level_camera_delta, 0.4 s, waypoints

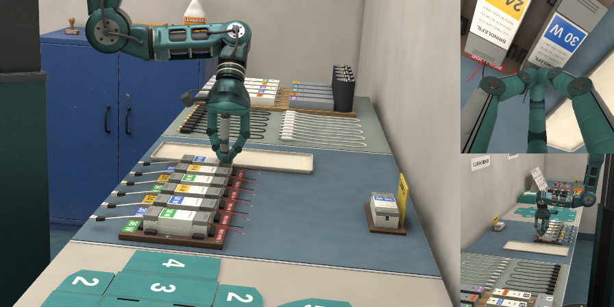R 11 403 1358, 0 100 0, 12 0 99, 0, tips 0 -7 154, 6 4 154, -7 4 152. Base. Camera 462, 1 28 96, 100 -5 0

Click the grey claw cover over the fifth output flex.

R442490507500500500501t500508496i490494495m507496496 B500500500
